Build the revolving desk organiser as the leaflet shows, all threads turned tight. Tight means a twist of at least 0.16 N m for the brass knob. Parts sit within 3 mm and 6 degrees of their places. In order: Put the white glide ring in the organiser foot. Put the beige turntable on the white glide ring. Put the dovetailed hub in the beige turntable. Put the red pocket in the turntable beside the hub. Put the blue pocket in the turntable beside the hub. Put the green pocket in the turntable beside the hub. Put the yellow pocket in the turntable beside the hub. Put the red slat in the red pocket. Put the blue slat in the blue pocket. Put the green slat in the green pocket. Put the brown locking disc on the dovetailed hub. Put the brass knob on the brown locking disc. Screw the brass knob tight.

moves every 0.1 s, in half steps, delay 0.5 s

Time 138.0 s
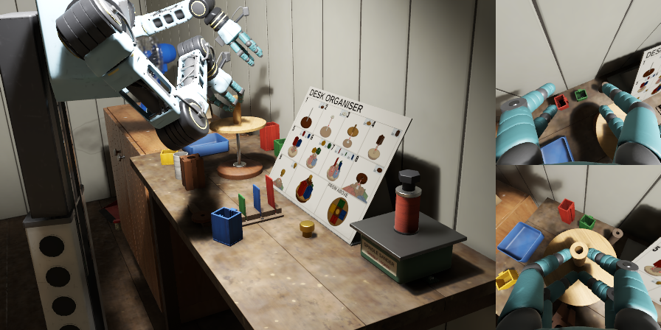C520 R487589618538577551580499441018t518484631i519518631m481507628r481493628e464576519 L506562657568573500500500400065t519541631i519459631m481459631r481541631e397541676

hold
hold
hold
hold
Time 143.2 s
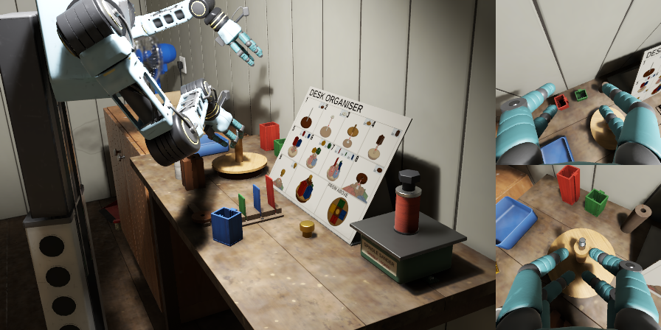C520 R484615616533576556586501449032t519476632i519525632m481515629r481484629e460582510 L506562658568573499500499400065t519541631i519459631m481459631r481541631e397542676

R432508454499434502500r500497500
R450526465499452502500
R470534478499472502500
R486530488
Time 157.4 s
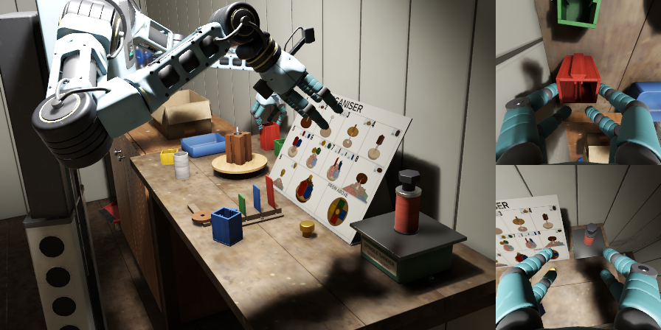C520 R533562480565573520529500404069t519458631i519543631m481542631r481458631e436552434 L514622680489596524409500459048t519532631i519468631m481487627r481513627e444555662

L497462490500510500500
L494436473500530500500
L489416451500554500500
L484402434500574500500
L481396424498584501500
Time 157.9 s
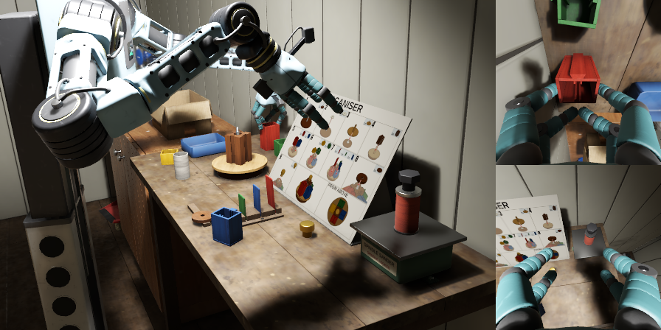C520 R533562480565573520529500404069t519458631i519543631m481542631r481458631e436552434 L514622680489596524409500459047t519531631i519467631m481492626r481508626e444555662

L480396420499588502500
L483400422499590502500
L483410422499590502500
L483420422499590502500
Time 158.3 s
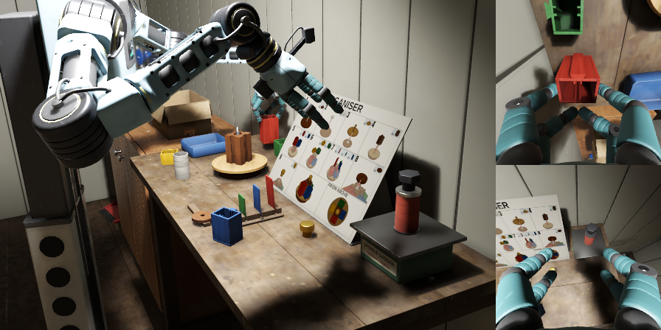C520 R533562480565573520529500404069t519458631i519543631m481542631r481458631e436553434 L513613675493596526403500474047t519531631i519467631m481492626r481508626e441553666

L483432422498590501500
L485442423498590501500
L485456423500590500500e498480507
L483468424500590500500
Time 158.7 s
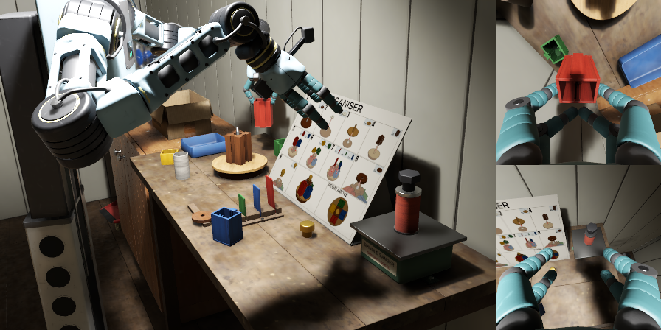C520 R533562480565573520529500404069t519458631i519543631m481542631r481458631e436552434 L511595662507596526403500526047t519531631i519467631m481492626r481508626e435547672

L485482421498588501500
L485496421499588502500
L485510423499590502500
L485522423498590501500
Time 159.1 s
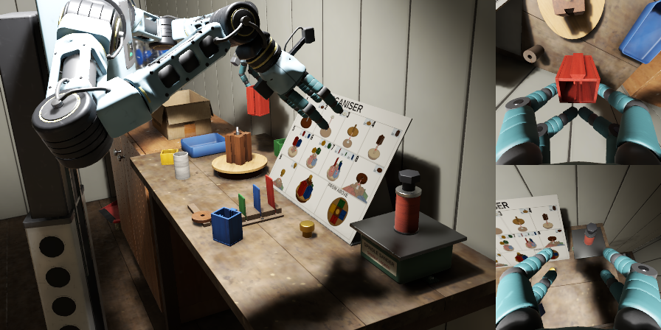C520 R533562480565573520529500404069t519458631i519543631m481542631r481458631e436552434 L509582648519596518431500573047t519531631i519467631m481492626r481508626e432543674

L486528425498588501500
L486530427498586501500
L486528433500578500500
L487526441499566498500
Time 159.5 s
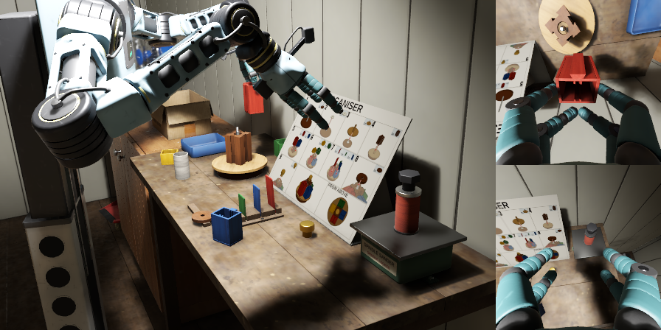C520 R533562480565573520529500404069t519458631i519543631m481542631r481458631e436552434 L506578632525597505485499599047t519531631i519467631m481492626r481508626e433541674

L490528459499546498500
L494532479498526501500
L496526493
L498514499
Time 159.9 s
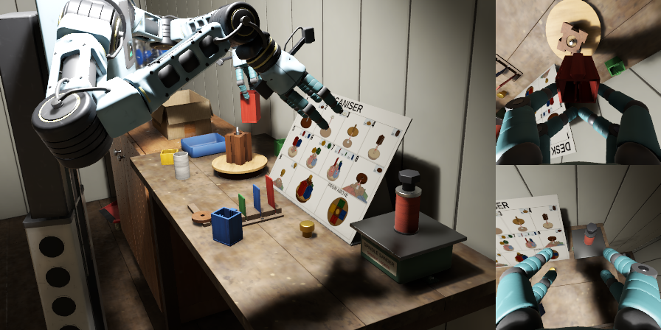C520 R533562480565573520529500404069t519458631i519543631m481542631r481458631e436552434 L505583620524597492532500595047t519531631i519467631m481492626r481508626e434544673

hold
hold
hold
hold
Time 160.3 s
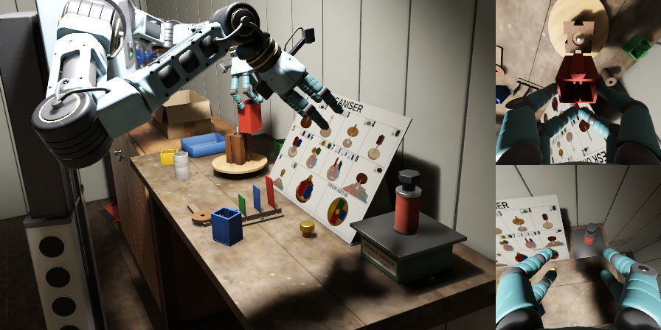C520 R533562480565573520529500404069t519458631i519543631m481542631r481458631e436552434 L503588612520597485561500579047t519531631i519467631m481492626r481508626e436546671

hold
L501502502
L503506503502498499500
L502512501
L501518502
L496530501500498500500
L494540502
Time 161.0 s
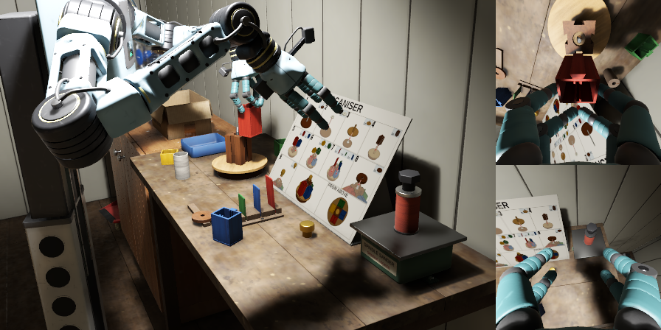C520 R533562480565573520529500404069t519458631i519543631m481542631r481458631e436552434 L503590611520597484562500579047t519531631i519467631m481492626r481508626e436547671

L495554504
L497562503
L496568501
L498568501
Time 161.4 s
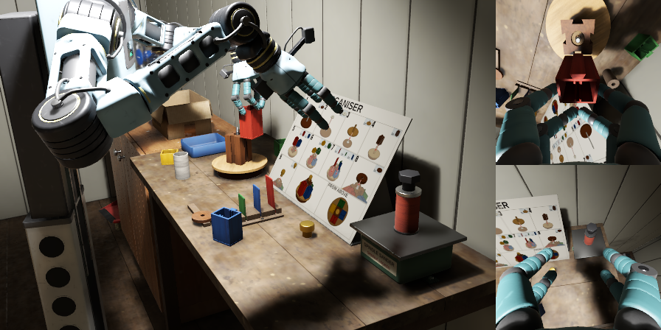C520 R533562480565573520529500404069t519458631i519543631m481542631r481458631e436552434 L504592612520597485561500579047t519531631i519467631m481492626r481508626e436548671

L498560501
L498546501
L496528501
hold
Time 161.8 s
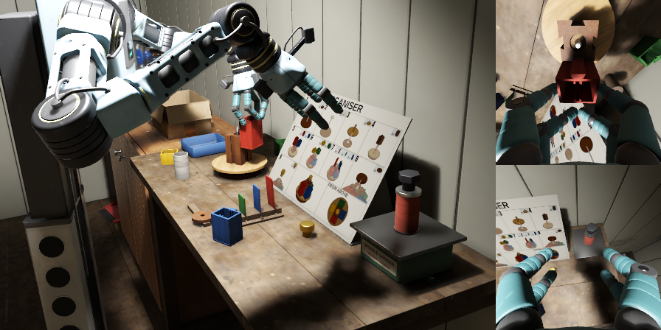C520 R533562480565573520529500404069t519458631i519543631m481542631r481458631e436552434 L504602612520597485560500580047t519531631i519467631m481492626r481508626e434551670

hold
hold
Lt500487497i500521495
L498496501t500495499i500507499
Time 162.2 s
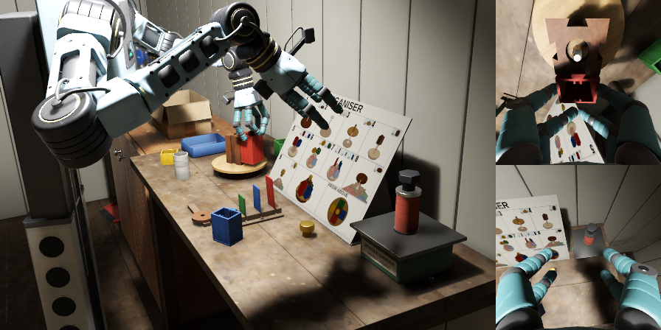C520 R533562480565573520529500404069t519458631i519543631m481542631r481458631e436552434 L504612612520597485560500580047t519531631i519467631m481492626r481508626e434554669

L498480499t500501500i500499500m500499500r500501500
L499462490500494500500t500503500i500497500m500497500r500503500
L498454459504478505500t500505500i500495500m500494501r500506501
L500458425507458510500t500514500i500487500m500474505r500526505
L500476396508444514500t500513500i500490500m500472505r500528505
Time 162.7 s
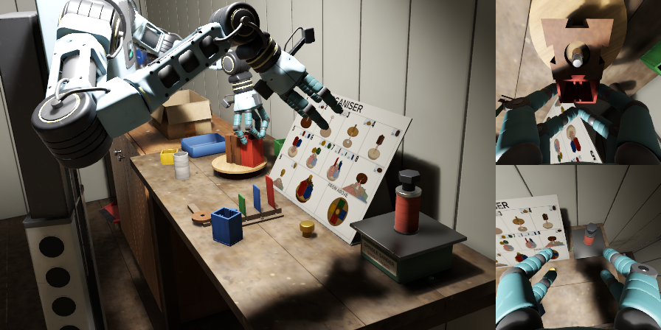C520 R533562480565573520529500404069t519458631i519543631m481542631r481458631e436552434 L504613612520597485560500580048t519531631i519467631m481492626r481508626e433554669

L501492385507436517500t500505500i500496500m500475504r500525504
L501500393505440515500t500498500i500502500
L498502409504448513500t500496500m500493500r500507500
L497500434503462510500i500503500m500496500r500504500
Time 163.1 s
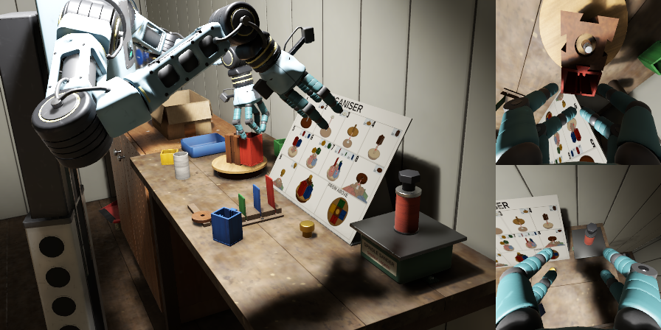C520 R533562480565573520529500404069t519458631i519543631m481542631r481458631e436552434 L504608608519597487554500584056t519535631i519463631m481489626r481511626e435554668

R495498504 L497500455500474506500
L497500476499486504500t500499500
hold
L498500499500498500500
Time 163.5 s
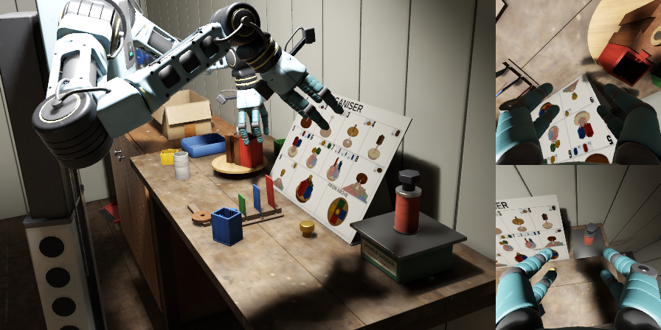C520 R533562480565573520529500404069t519458631i519543631m481542631r481458631e436552434 L504606589512599498520500598070t519543631i519457631m481462631r481538631e450562653

L498500501
hold
hold
hold
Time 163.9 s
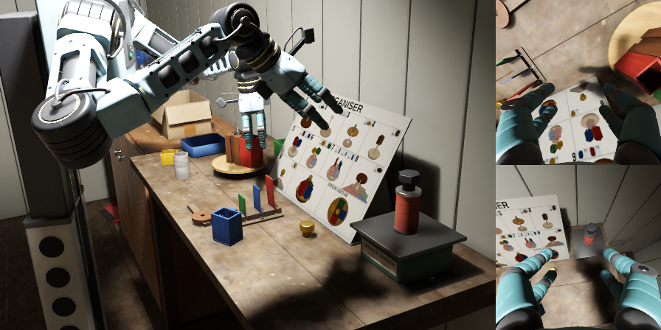C520 R533562480565573520529500404069t519458631i519543631m481542631r481458631e436552434 L504606581508600500505499600066t519541631i519459631m481459631r481540631e455565643

L499500502
L499500504
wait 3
B499499500
B493494500
B482485500
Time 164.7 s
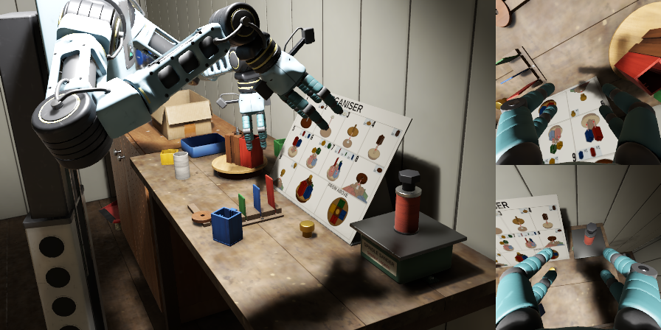C520 R533562480565573520529500404069t519458631i519543631m481542631r481458631e436552434 L504606581508600500505499600066t519541631i519459631m481459631r481541631e456565642

B470476500
B462469500
B460466500
B462468500
B470475500
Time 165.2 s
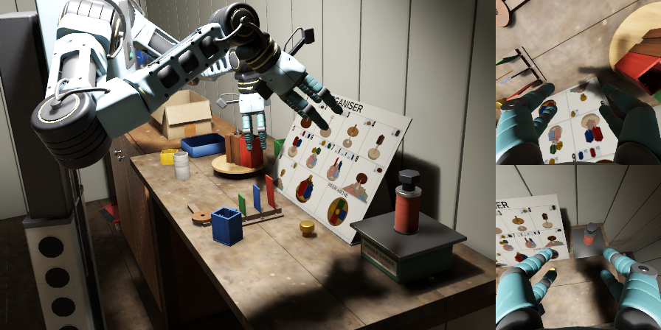C520 R532562479565573520529500404069t519458631i519543631m481542631r481458631e433553431 L503607580508600500505500600066t519541631i519459631m481459631r481541631e453565639

B481485500
hold
hold
hold
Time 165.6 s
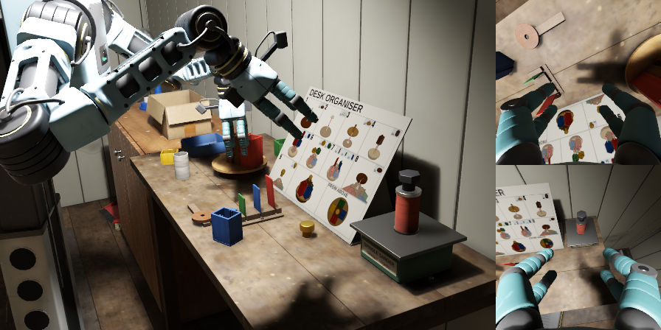C520 R518562464566573520529500404069t519458631i519543631m481542631r481458631e421553419 L489606566509600500505499600066t519541631i519459631m481459631r481541631e441565627

hold
hold
hold
hold
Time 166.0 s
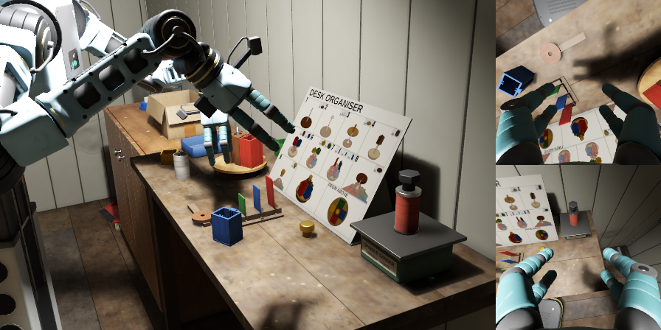C520 R510562455566573521529501404069t519458631i519543631m481542631r481458631e414552409 L482606556509600501505499600066t519541631i519459631m481459631r481541631e433565618

hold
hold
hold
hold
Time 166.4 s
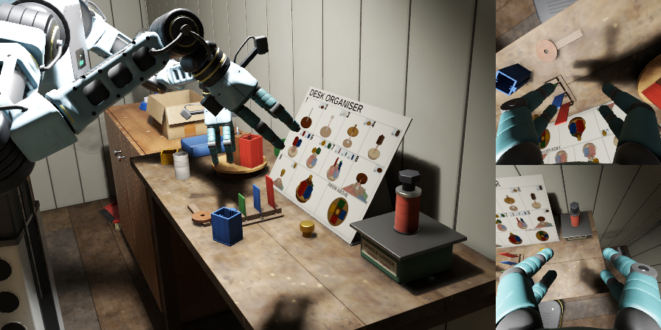C520 R511562456565573520529500404069t519458631i519543631m481542631r481458631e414553410 L483606557508600500505499600066t519541631i519459631m481459631r481541631e434565618

hold
L496504480501488502500t500508500i500492500m500491500r500509500
L497510457500476506500t500513500i500487500m500487500r500513500
L496518424498458513500m500488500r500512500
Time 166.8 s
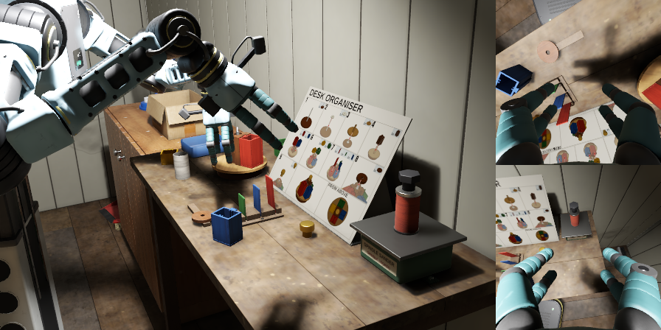C520 R511562456565573520529500404069t519458631i519543631m481542631r481458631e414552410 L483607557508600500505500600066t519541631i519459631m481459631r481541631e434565618

L496524397496442516500
L494528376495432518500
L494528370493428519500
L492528371491428517500
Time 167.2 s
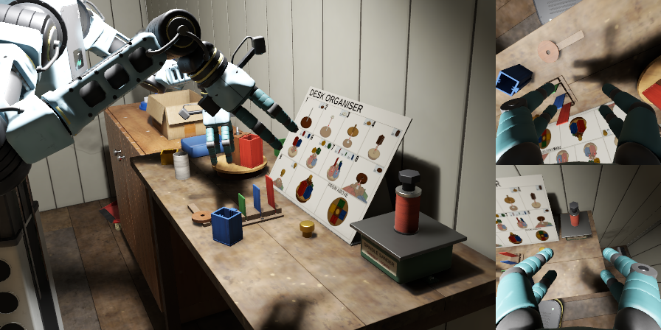C520 R511562456565573520529500404069t519458631i519543631m481542631r481458631e414552410 L483607555507600501501499600072t519545631i519456632m481456631r481544631e435566615

L492528377488430514500
L492528392489438512500
L494526412490448507500
L495528443491466505500
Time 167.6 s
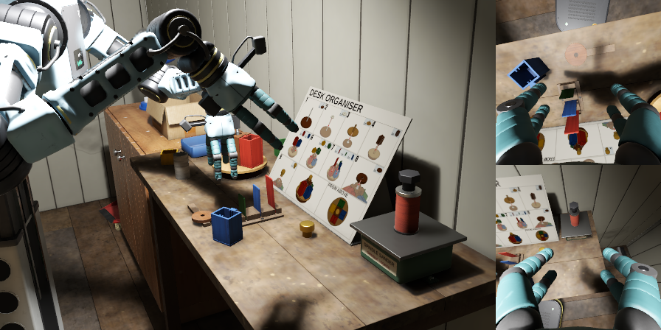C520 R511562456565573520529500404069t519458631i519543631m481542631r481458631e414552410 L482612537497600500467499594091t519554631i519446631m481447631r481553631e439569595

L498530473
L498522494
hold
L499502502
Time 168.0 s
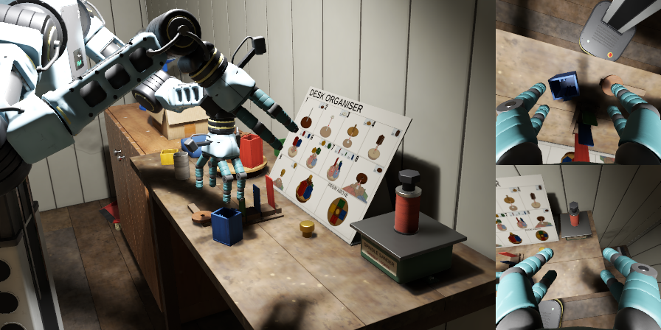C520 R511562456565573520529500404069t519458631i519543631m481542631r481458631e414552410 L482616518489599492435499576091t519554631i519446631m481447631r481553631e439570581

hold
hold
L501508504t500494500i500505500m500505500r500495500
L504518507500498500500t500488500i500511500m500511500r500489500
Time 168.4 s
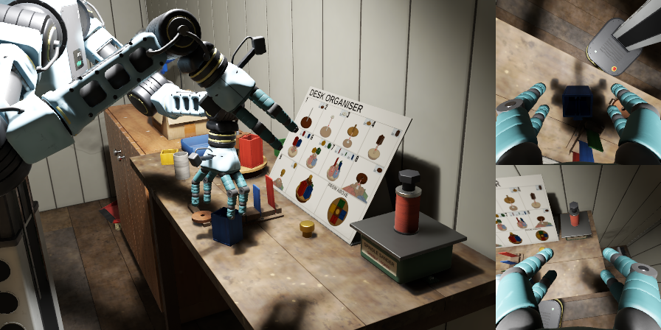C520 R511562456565573520529500404069t519458631i519543631m481542631r481458631e414552410 L481621510488598487424500565091t519554631i519446631m481447631r481553631e437570575

L504524507t500488500m500511500r500489500
L504522505t500488500i500511500m500511500r500489500
L501516504t500488500i500511500m500511500r500489500
L499510502t500494500i500511500m500511500r500489500
Lt500495500i500509500m500504500r500496500
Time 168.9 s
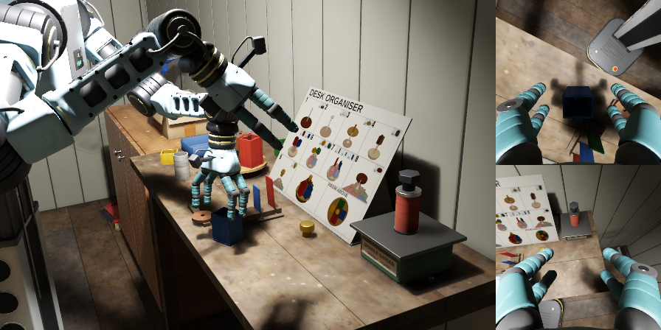C520 R511562456565573520529500404069t519458631i519543631m481542631r481458631e414552410 L482622510489598487424500565087t519551631i519448631m481448631r481552631e437570575

Lt500497500i500505500m500505500r500495500
Li500502499m500503499r500497499
L499496502t500493499i500509498m500512498r500488498
L497476505500498500500t500488498i500517496m500519496r500481496
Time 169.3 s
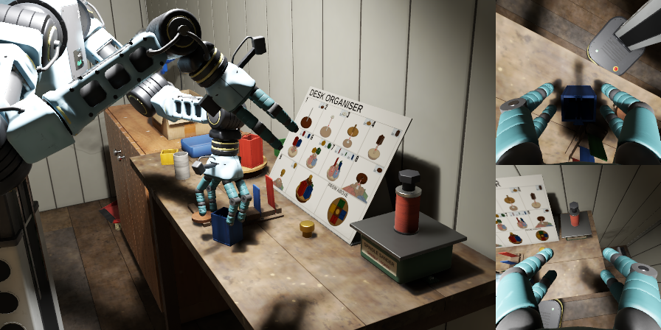C520 R511562456565573520529500404069t519458631i519543631m481542631r481458631e414552410 L483626511489598487424500565062t519538631i519459632m481460631r481540631e437570575

L500452513500492500500t500501500i500500501m500502500r500498500
L503428537500474500500t500504501i500495501
L507412565500454500500t500507501m500502500r500498500
L510408595500432500500
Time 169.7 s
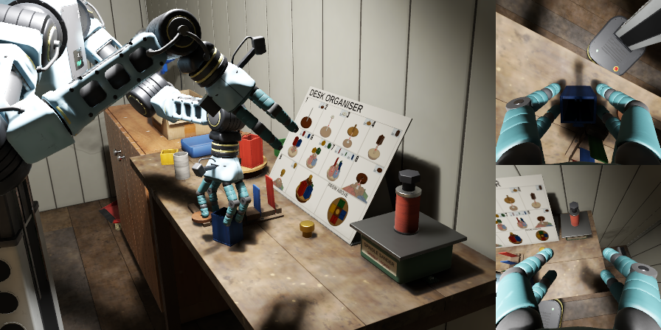C520 R511562456565573520529500404069t519458631i519543631m481542631r481458631e414552410 L483627511489598487424500565046t519531631i519468631m481467631r481533631e437570575

L513410613500418500500m500504500r500496500e486518577
L514414623501412502500e496502591
L515414625501410502500e509480606
L515416625502408501500m500505499r500495499e514460617
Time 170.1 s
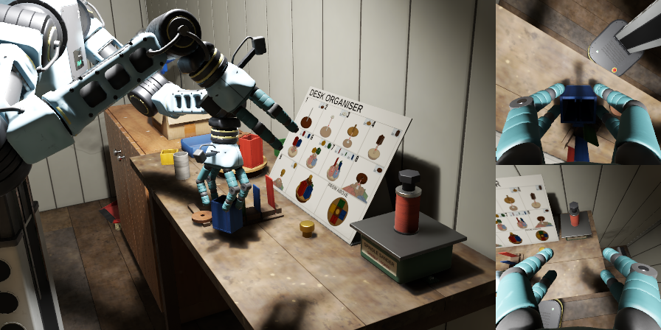C520 R511562456565573520529500404069t519458631i519543631m481542631r481458631e414552410 L483616516491598485416500554044t519531631i519470631m481466631r481534631e437572580

L515420625502408501500e514446621
L514426623501408502500r500494499e506440617
L514436623501408502500m500506499e498436611
L514446623501408502500e488434606
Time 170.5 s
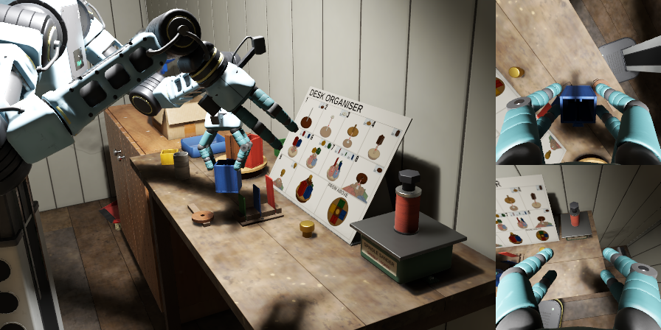C520 R511562456565573520529500404069t519458631i519543631m481542631r481458631e414552410 L486602533498598482401501512046t519532631i519469631m481466631r481534631e435574591

L515456625500408500500r500494499e480430600
L514468623500410500500m500507499r500493499e471432592
L514478623500410500500e466448573
L516488623500410500500e462468555
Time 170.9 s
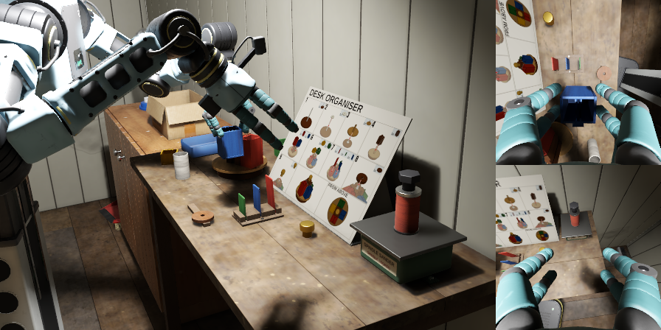C520 R511562456565573520529500404069t519458631i519543631m481542631r481458631e414553410 L489588555508598484409501458046t519532631i519469631m481467631r481533631e436566612

L516498623500410500500m500508499r500492499
L516510623500410500500
L515520621501408502500
L515526621500408500500
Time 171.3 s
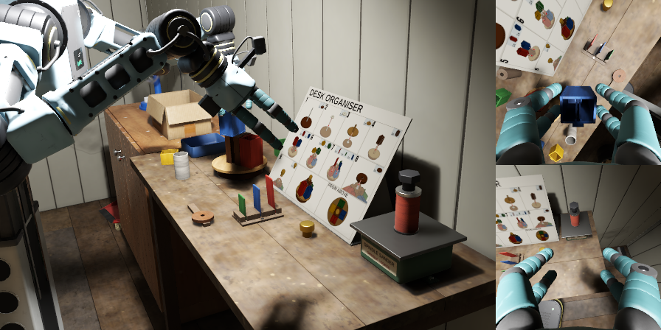C520 R511562456565573520529500404069t519458631i519543631m481542631r481458631e414553410 L492581577515598491446500416046t519532631i519469631m481467631r481533631e433554630

L515530621502410499500m500509499r500491499
L515532621502412499500
L516532616502414499500
L515528604502422499500m500510499
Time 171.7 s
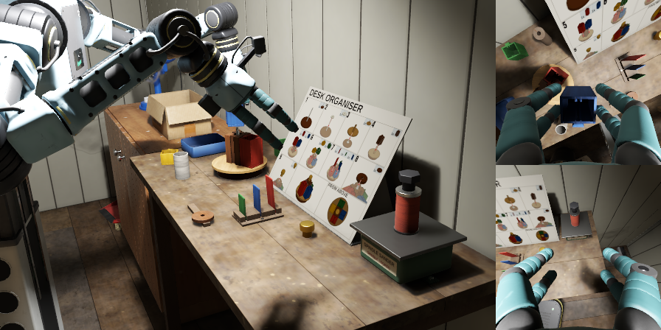C520 R511562456565573520529500404069t519458631i519543631m481542631r481458631e414553410 L496582601517598500506499400046t519532631i519469631m481467631r481533631e424550640

L511528584502434499500r500490499
L506530555502458499500
L502532529502478499500
L498524509r500489498
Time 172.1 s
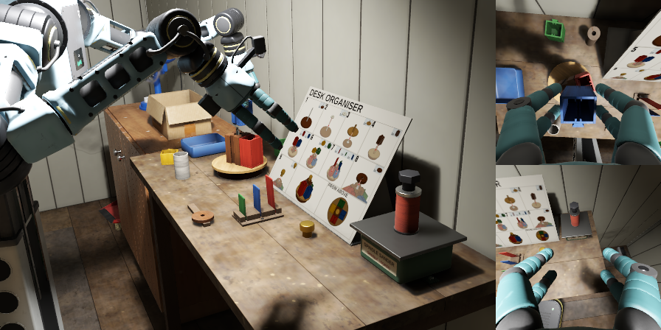C520 R511562456565573520529500404069t519458631i519543631m481542631r481458631e414553410 L499588623514599509557499418046t519532631i519469631m481467631r481533631e420550643

Lm500511498
L498504499
Lr500489498
hold
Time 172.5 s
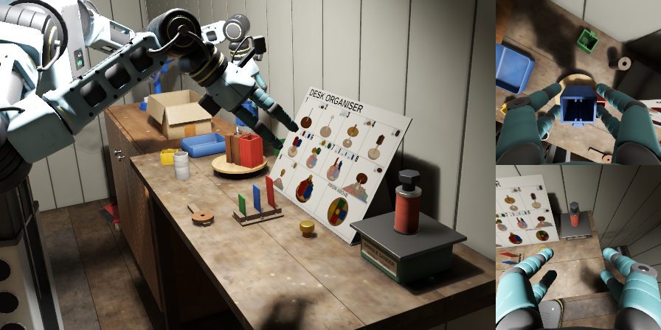C520 R511562456565573520529500404069t519458631i519543631m481542631r481458631e414553410 L500593635511599513579500439046t519532631i519469631m481467631r481533631e420551642

Lm500512498
Lr500488498
hold
hold
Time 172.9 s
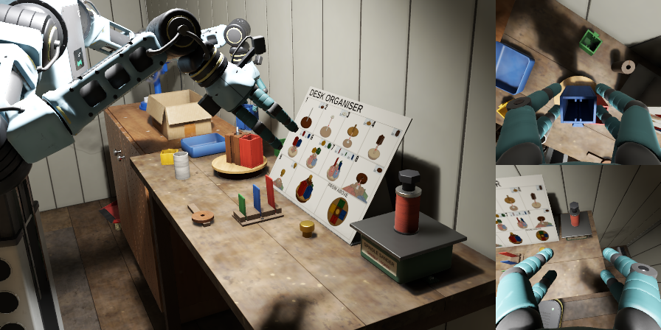C520 R511562456565573520529500404069t519458631i519543631m481542631r481458631e414553410 L500595635511598514580500440046t519532631i519469631m481467631r481533631e420552642

Lm500513498
hold
L498498499r500487497
hold
Lm500513497
Lm500514497
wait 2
L498498499500502500500r500486497
L499500498500504500500m500514497
L499500498500506500500
L501502498500508500500
L501502498500508500500m500515497r500485498
L501502498501506502500
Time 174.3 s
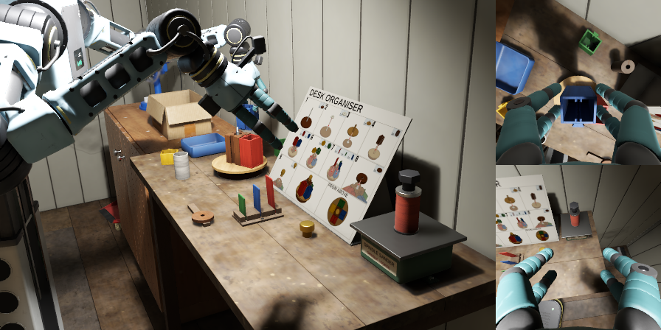C520 R511562456565573520529500404069t519458631i519543631m481542631r481458631e414553410 L500595635511598514580500440046t519532631i519469631m481468631r481533631e420552642

L499506498500504500500
L498514499500502500500
L498526499500502500500r500484497
L496538499
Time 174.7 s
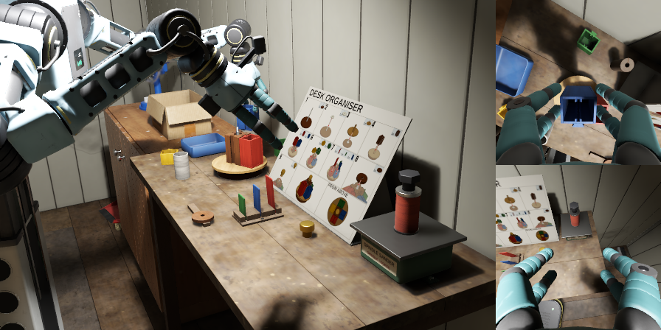C520 R511562456565573520529500404069t519458631i519543631m481542631r481458631e414553410 L501595634511598514577500436046t519532631i519469631m481468631r481533631e420552642

L498552499m500516497
L496562499
L496570499r500483497
L496570499
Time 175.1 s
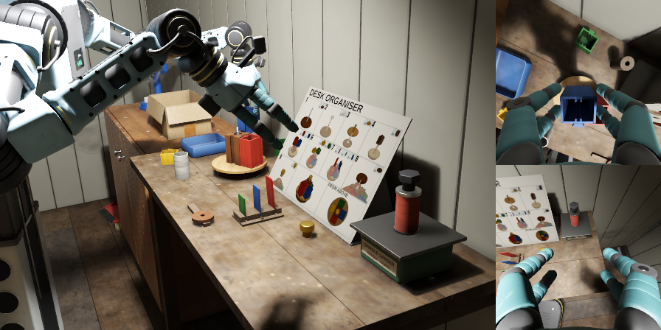C520 R511562456565573520529500404069t519458631i519543631m481542631r481458631e414553410 L501597634511598513576500435046t519532631i519469631m481468631r481533631e420552641

L498562501r500483496
L498550501
L498530501
Lr500483496
